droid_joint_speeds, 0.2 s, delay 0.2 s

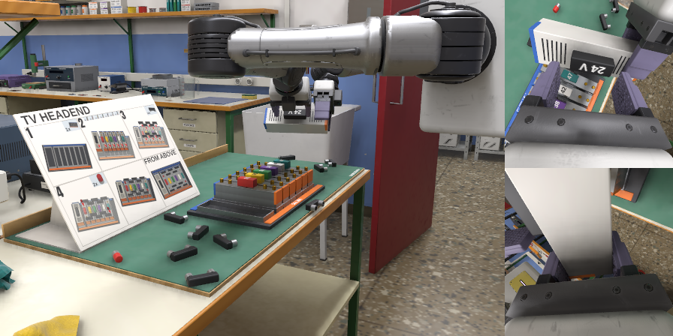R joints 79 63 -89 122 113 -60 34, 396 -182 199, -17 61 -77, 20 -74 -64, 50. L joints 90 21 -98 114 63 -38 33, 452 -106 240, 21 -72 -66, -95 -30 2, 72. Torso joints 406. Base. Camera -74 1098 417, 46 -85 -25, -88 -47 -1

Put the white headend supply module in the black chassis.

[0.00, 0.00, 0.00, 0.00, 0.00, 0.00, 0.00, 0.58, -0.02, -0.06, -0.02, -0.08, 0.01, 0.02, -0.03, 0.23, 0.000, 0.000, 0.000, 0.00]
